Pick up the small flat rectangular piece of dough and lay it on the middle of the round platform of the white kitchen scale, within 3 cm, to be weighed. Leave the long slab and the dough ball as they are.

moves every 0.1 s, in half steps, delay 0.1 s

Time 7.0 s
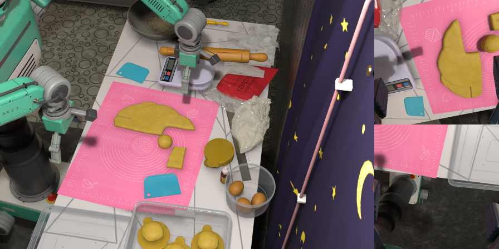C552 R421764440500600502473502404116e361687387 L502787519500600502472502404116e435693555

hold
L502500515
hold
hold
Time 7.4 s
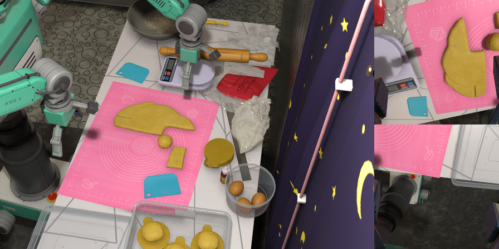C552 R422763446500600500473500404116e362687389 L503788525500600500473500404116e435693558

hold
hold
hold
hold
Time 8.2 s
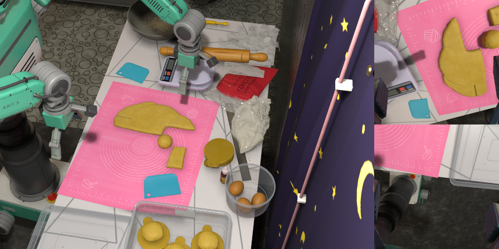C552 R421763444500600500473500404116e361687388 L502789520500600500462500408112e435694556

L485524450500550500500
L484526449497552499492
L483528447497552499500
L484528449500552500492
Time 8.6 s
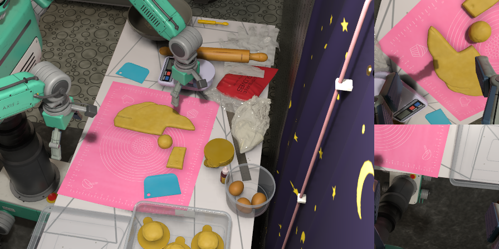C552 R421763444500600500473500404116e361687388 L498796506500600500426500433089e439699551

L484528449500552500500
L484530449498552501500
L485532450497552499500
L484534453499552498500
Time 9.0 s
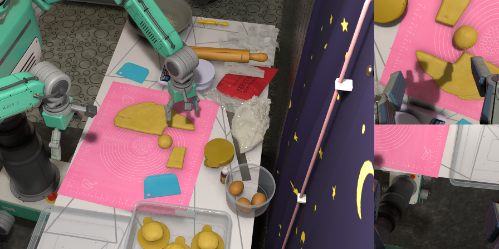C552 R421763444500600500473500404116e361687388 L496802496499600500407500463081e441705547

L485534455500552500500
L486536456498552501500
L487538461497548499500
L488536467499544498500
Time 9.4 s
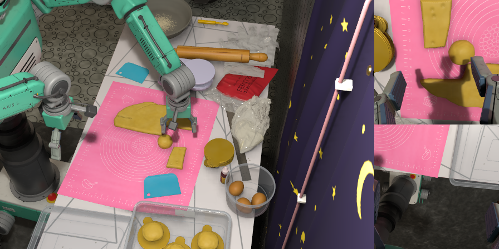C552 R421763444500600500473500404116e361687388 L493811486499600500400499502081e444713542

L490526478500534500500
L494518487500522500500
L497508495499510498500
hold
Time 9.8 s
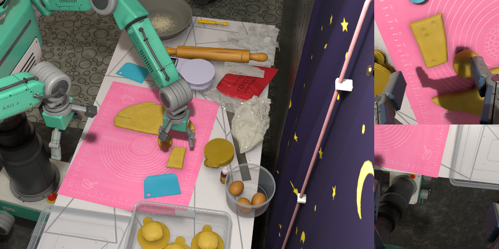C552 R421763444500600500473500404116e361687388 L491817480500600501403500525081e446720538

hold
hold
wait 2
L498494504
L496494505
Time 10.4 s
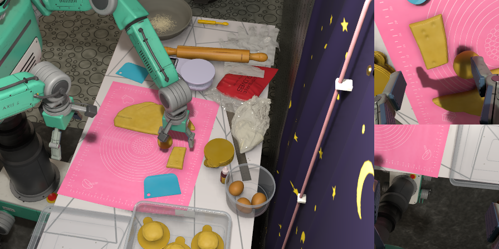C552 R421763444500600500473500404116e361687388 L491817481500600500403500525081e445720539

L498494504
hold
L499496503
hold
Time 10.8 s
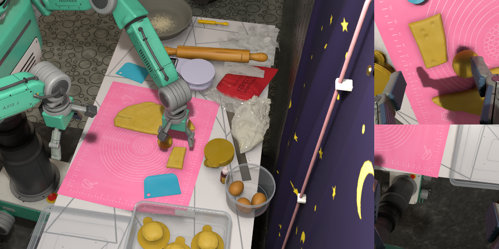C552 R421763444500600500473500404116e361687388 L491816481500600500403500525081e445719539

L499506498498500501492
L500524488
L500544481500498500487
L499558484
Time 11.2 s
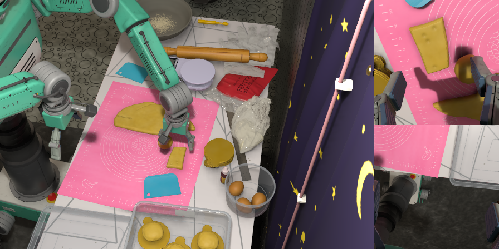C552 R421763444500600500473500404116e361687388 L492822478499600500403499524068e446724536

L498556489
L499540498
L498520501
L499506503
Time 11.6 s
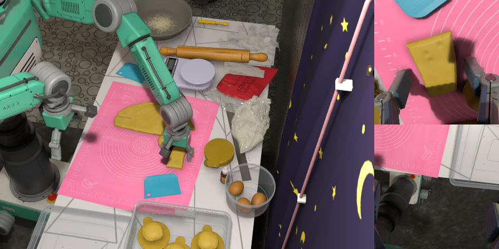C552 R421763444500600500473500404116e361687388 L492831477499600500403499524068e447731534

hold
hold
L497496502499500498471
hold
hold
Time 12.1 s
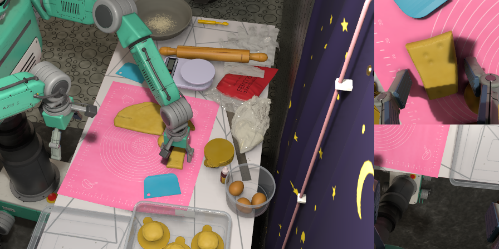C552 R421763444500600500473500404116e361687388 L492832477500600500403500524068e447732534

L499498503
hold
hold
hold
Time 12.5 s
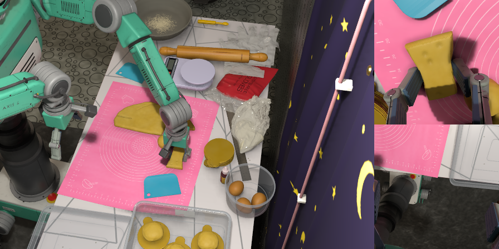C552 R421763444500600500473500404116e362687388 L492832477500600500403500524039e447731534

hold
L499490503
L499476503
L498458504
L498436508
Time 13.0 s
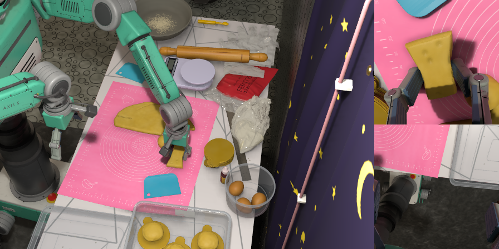C552 R421764444500600500473500404116e361687388 L492828477500600500403500524039e447728534

L500430512
L501444516
L502464515
L501482509
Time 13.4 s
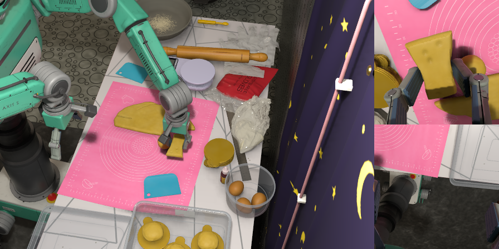C552 R421763444500600500473500404116e361687388 L492817479500600500403501524039e445721537

hold
hold
L502492522
L507486548
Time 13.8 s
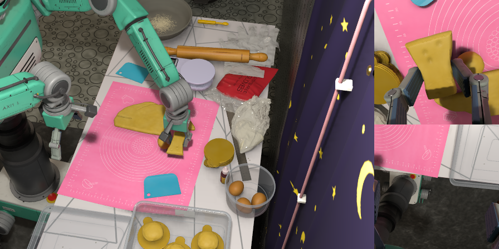C552 R421764444500600500473500404116e361687388 L492816480500600500403500524039e445720538

L514478574
L519476592
L521478603e517474575
L520484606
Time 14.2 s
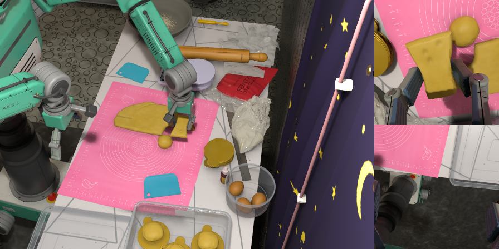C552 R421763444500600500473500404116e362687388 L496812497500600500403501524039e447713548

L520490606
L522492605501500502500
L519494604
L520496606
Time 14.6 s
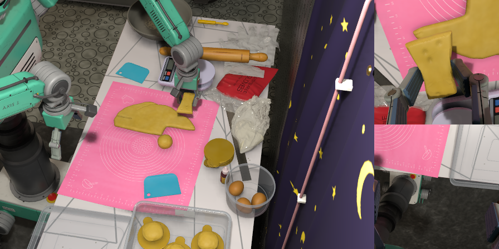C552 R421763444500600500473500404116e361687388 L501810523500600499403500524039e449707570

L520496606
L520496606
L520496606
L521500603
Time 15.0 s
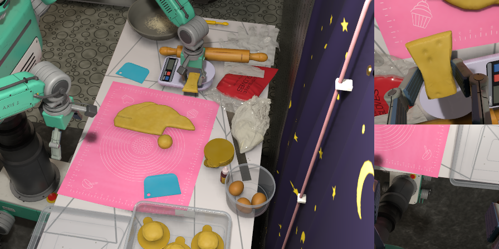C552 R421763444500600500473500404116e361687388 L506810546500600499403500524039e449706585

L520508601
L519520592
L512534563
L504544533
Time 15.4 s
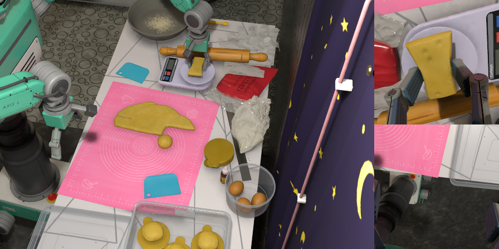C552 R421763444500600500473500404116e361687388 L510815565499600499403499524039e450710597

L501536509
L498522501
hold
L496498498
